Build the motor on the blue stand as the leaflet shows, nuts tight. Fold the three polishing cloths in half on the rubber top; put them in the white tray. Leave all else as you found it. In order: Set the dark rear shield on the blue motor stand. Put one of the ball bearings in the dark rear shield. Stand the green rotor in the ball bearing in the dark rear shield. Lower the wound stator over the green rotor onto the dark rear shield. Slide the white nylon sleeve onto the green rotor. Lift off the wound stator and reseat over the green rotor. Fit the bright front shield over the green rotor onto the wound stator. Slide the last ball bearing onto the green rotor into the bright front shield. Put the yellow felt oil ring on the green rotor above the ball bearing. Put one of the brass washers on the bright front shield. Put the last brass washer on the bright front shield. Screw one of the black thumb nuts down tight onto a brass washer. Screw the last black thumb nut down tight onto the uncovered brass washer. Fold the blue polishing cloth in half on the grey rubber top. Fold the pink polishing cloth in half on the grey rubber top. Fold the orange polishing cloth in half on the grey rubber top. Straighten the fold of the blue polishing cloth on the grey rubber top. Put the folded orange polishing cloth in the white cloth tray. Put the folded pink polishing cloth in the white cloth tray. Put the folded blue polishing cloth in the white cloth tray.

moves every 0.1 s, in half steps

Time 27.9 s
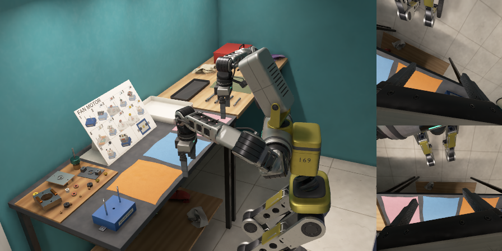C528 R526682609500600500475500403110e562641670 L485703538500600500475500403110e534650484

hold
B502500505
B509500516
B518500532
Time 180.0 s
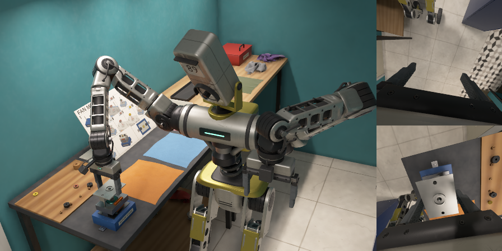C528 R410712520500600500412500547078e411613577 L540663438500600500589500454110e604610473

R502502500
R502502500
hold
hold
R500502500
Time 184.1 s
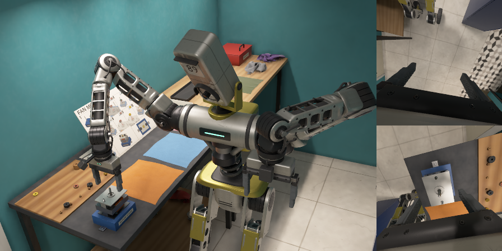C528 R410707520500600500412500547092e413612580 L540663438500600500589500454110e604610473

hold
hold
hold
R489500509
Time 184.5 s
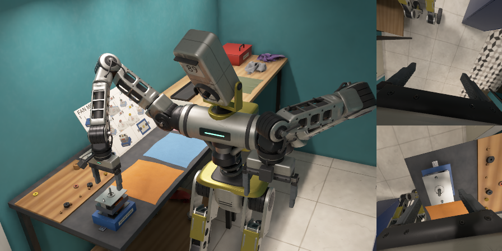C528 R410706520500600500412500547092e413612581 L540663438500600500589500454110e604610473

R476500518500498500495
R466500527500496500500
R455500536500494500495
R442500547500492500500
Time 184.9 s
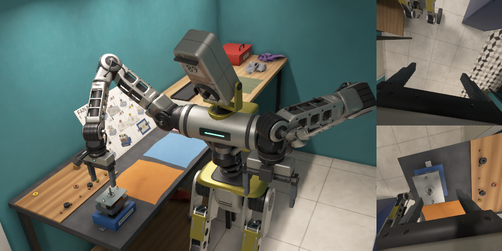C528 R403706526500600500411500545082e413615587 L540663438500600500589500454110e604610473

R433502557500492500492e510514545
R431508561500492500500
R431514563500490502492
R431522565502490502500
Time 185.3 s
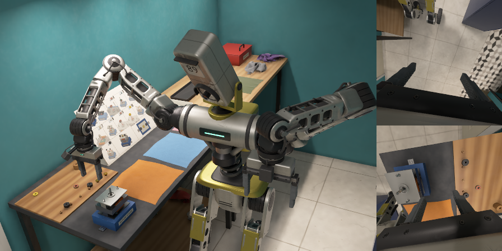C528 R388708539500600499408500539066e415619597 L540663438500600500589500454110e604610473

R433528565502490500492
R435530565502490500500
R435530565500492502492
R437530561500492502500
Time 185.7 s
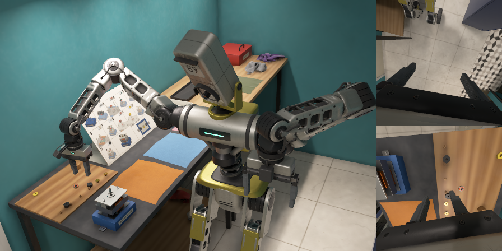C528 R376713551500600500405500533050e414624601 L540663438500600500589500454110e604610473

R441530557502492500492
R448534552502492500500
R456538545500494500494
R467544533500496502500
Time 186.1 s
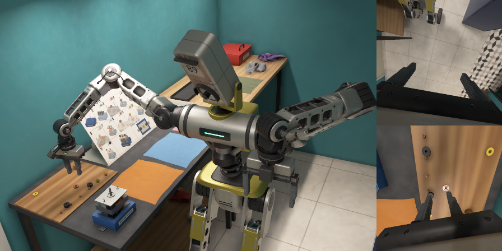C528 R363721563501600500404500527036e411630603 L540663438500600500589500454110e604610473

R476550522500496502500
R487550513
R496546506
R500542502
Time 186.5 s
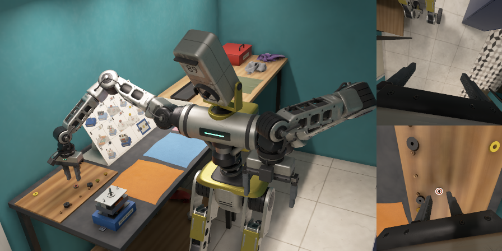C528 R359731568500600500403500525036e408637602 L540663438500600500589500454110e604610473

R500536500
R500528500
R500522500
R500516500
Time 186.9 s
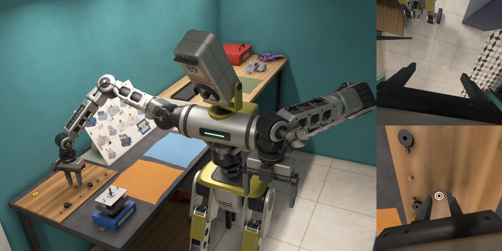C528 R359739568500600500403500525036e406640601 L540663438500600500589500454110e604610473

R500510500
hold
hold
R500500500
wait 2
R500500500500500500494
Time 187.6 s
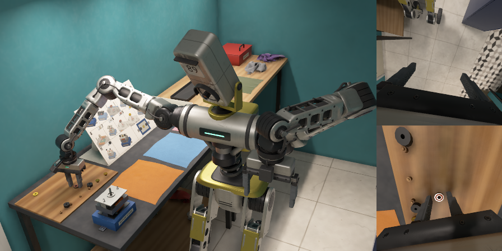C528 R359740568500600500403500525036e406641601 L540663438500600500589500454110e604610473

hold
R500500500500500500494
R500500500500500500494
R500500500500500500494
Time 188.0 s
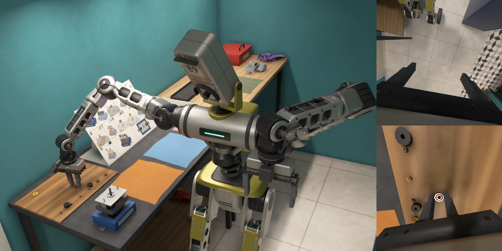C528 R359740568500600500403500525024e406641601 L540663438500600500589500454110e604610473

R500500500500500500494
R500500500500500500494
hold
R500500500500500500494
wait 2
R500490500
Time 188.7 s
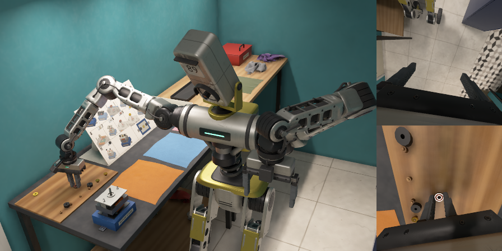C528 R359740568500600500403500525020e406641601 L540663438500600500589500454110e604610473

R500480500
R500466500
R500458498
R502446496
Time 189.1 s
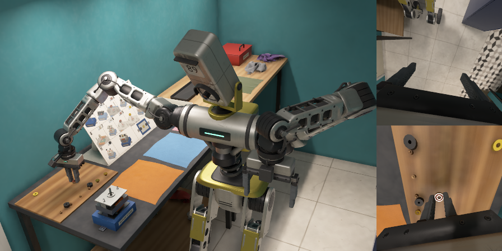C528 R359732567500600500403500525020e408637602 L540663438500600500589500454110e604610473

R506438495
R517432483500504500500
R533432467500506498500
R546442452500508498500
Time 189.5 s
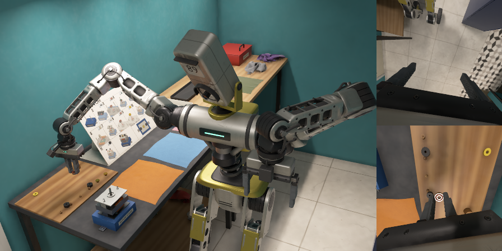C528 R364718562500600500404500528020e412629603 L540663438500600500589500454110e604610473

R557456440500510500500
R563462435500510500500
R563462435500510498500
R563464435500512498500
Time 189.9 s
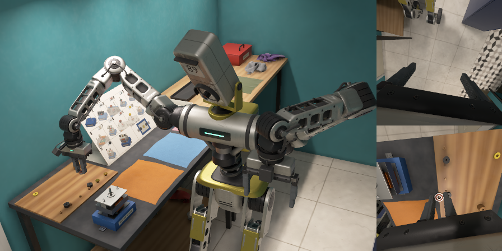C528 R378709548500600500407500535020e415621600 L540663438500600500589500454110e604610473

R565466435500512500500
R565472439500510500500
R563478443498508498500
R561486447498506498500
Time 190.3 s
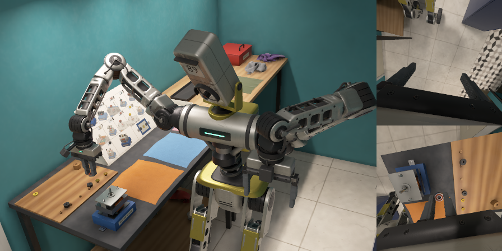C528 R392703535500600500409500542020e416617596 L540663438500600500589500454110e604610473

R558492451498506500500
R554498456500506500500
R549500460e497484466
R545500466498504498500e499484468
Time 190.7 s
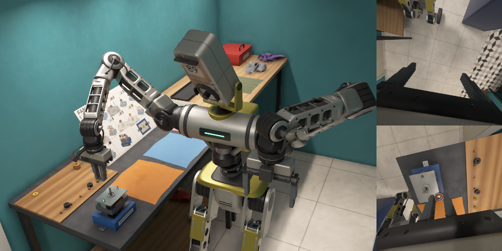C528 R402703527500600501411499545020e415613589 L540663438500600500589500454110e604610473

R539500469498504500500e498486472
R532502475e498490474
R528506478500502500500
R517512487
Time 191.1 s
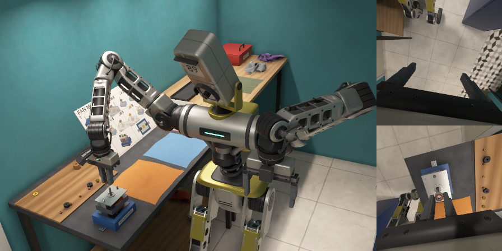C528 R410704521499600501412499547020e415611582 L540663438500600500589500454110e604610473

R506516495
R502514498
R500510500
R500506500
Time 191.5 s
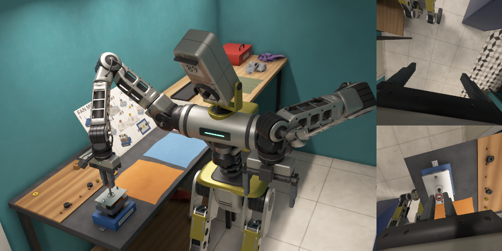C528 R411706520500600500412500547020e414611580 L540663438500600500589500454110e604610473

hold
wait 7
R500502500
R498504500
R498506500
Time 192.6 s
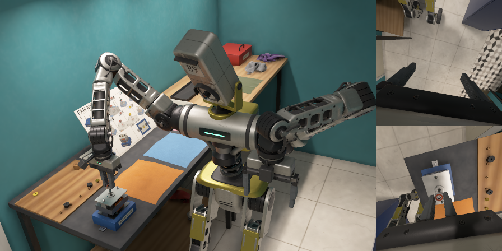C528 R410707520500600500412500547020e414611580 L540663438500600500589500454110e604610473

R500506500
R500506500
R500506500
R500506500
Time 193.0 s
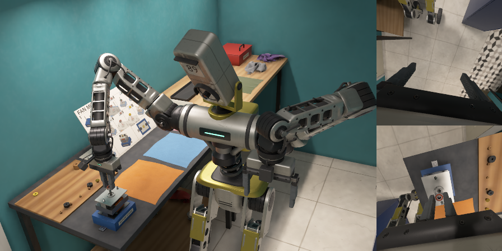C528 R410708520500600500412500547020e413612579 L540663438500600500589500454110e604610473

R500504500
R500502500
hold
hold
R500504500
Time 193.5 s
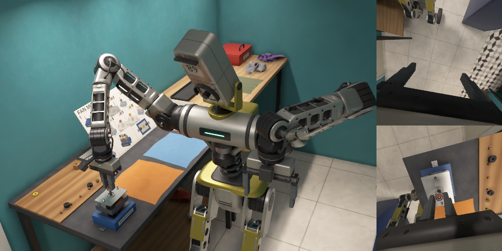C528 R410709520500600500412500547020e413612579 L540663438500600500589500454110e604610473

R500506500
R500510500
R500512500
R502514502
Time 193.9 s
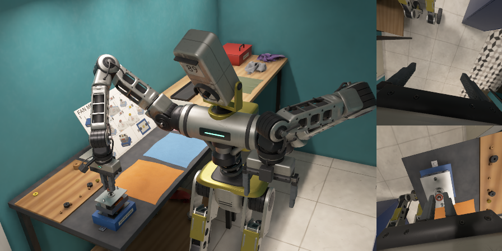C528 R410711520500600500412500547020e412612578 L540663438500600500589500454110e604610473

R500516500
R500514500
R500512500
R500508500
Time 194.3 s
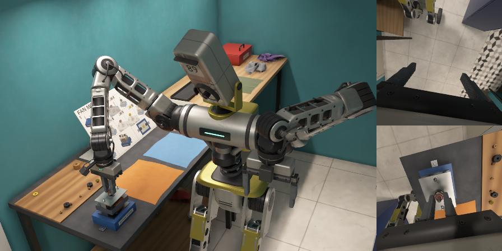C528 R410714520500600500412500547020e411613576 L540663438500600500589500454110e604610473

R500504500
R500502500
hold
hold
R500502500
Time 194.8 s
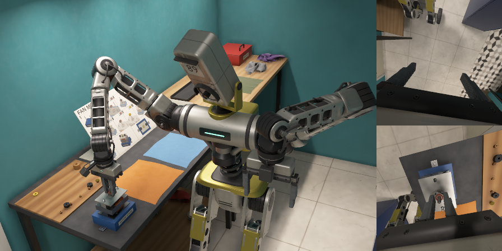C528 R410715520500600500412500547020e411613576 L540663438500600500589500454110e604610473

R500504500
R500506500
R500506500
R500506500
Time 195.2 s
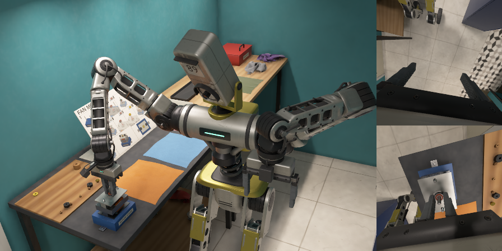C528 R410716520500600500412499547020e411614575 L540663438500600500589500454110e604610473

R500506500
hold
R500508500
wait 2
R500504500
R500502500500500498514
R500500500
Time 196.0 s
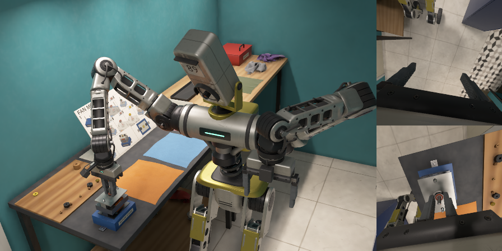C528 R410716520500600500412500547034e410614575 L540663438500600500589500454110e604610473

hold
hold
hold
hold
R500494500
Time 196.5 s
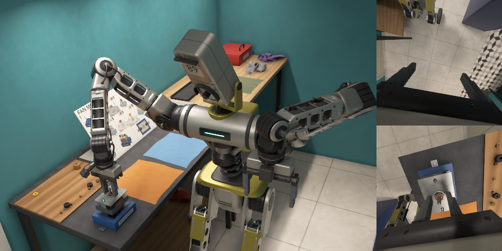C528 R410716520500600500412500547034e410614575 L540662438500600500589500454110e604610473

R500488500
R500480500
R500476500
R500474500
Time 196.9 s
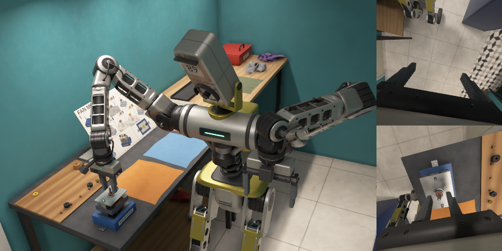C528 R411711520500600500412500547034e412613577 L540662438500600500589500454110e604610473

R500474500
R500478500
R500484500
R500490500
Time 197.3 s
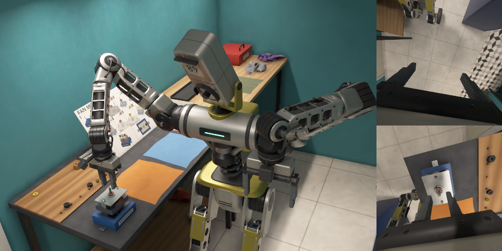C528 R411707520500600500412500547034e413612580 L540663438500600500589500454110e604610473

R500492500
hold
hold
hold
Re496508506
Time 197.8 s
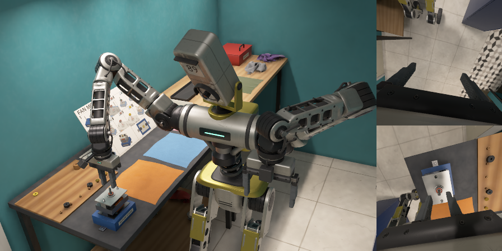C528 R411706520500600500412500547034e414612581 L540663438500600500589500454110e604610473

Re483528517
Re472546526
R498500500e470552528
Re470558526
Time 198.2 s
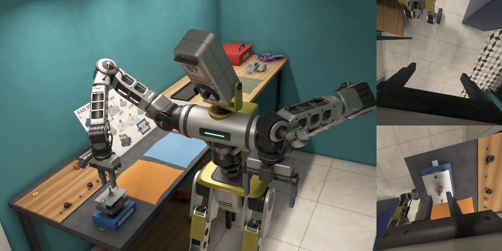C528 R410706520500600500412500547034e409620585 L540662438500600500589500454110e604610473

Re472558522
R496500502500502500500e478552520
R486500505500504502500e488536519
R473500510498506502500e498522520
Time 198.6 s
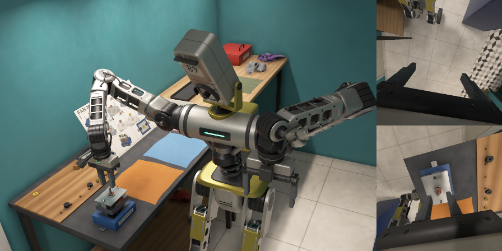C528 R409706521500600500412500548034e404631590 L540663438500600500589500454110e604610473

R459500515498508502500e504514526
R444500520496512502500e510508529
R430498526496516504500
R419498532496518504500
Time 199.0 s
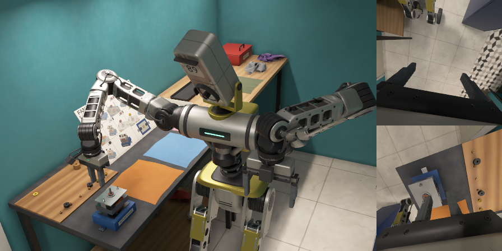C528 R397706525498600497417500556034e406633596 L540663438500600500589500454110e604610473

R415502533496518506500
R413508533496520506500
R413512535496520506500
R415516537498520504500
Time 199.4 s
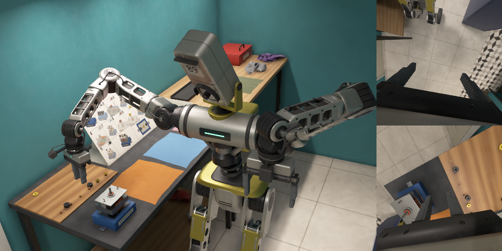C528 R381707531495600494425500566034e408633600 L540663438500600500589500454110e604610473

R417520535498520506500
R417524535498520506500
R415522537498520506500
R415522537498520506500
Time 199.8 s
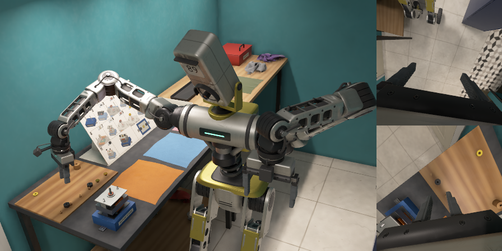C528 R360712541490599493437499578034e407637600 L540663438500600500589500454110e604610473

R417522535498520506500
R417522535498520506500
R415522535496520506500
R415522535496520506500
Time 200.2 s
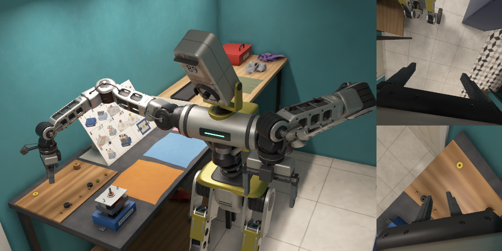C528 R344716547486599493448499586034e403645598 L540663438500600500589500454110e604610473

R419520534498518506500
R425520530498518506500
R435528529498516504500
R448538524500512502500
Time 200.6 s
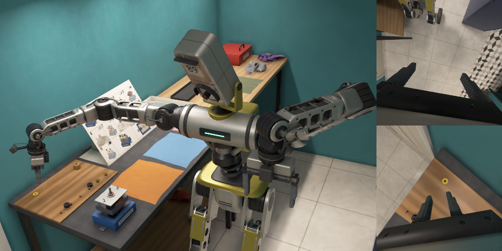C528 R325722556482598492462501592034e399666594 L540663438500600500589500454110e604610473

R463546511500508502500
R474544502
R482540501
R486536499
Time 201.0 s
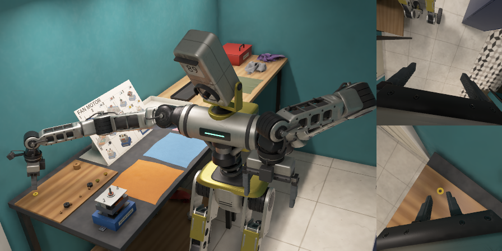C528 R319731558481598492465501594034e398677585 L540663438500600500589500454110e604610473

R490530499
R492522499
R496514500
R498510498
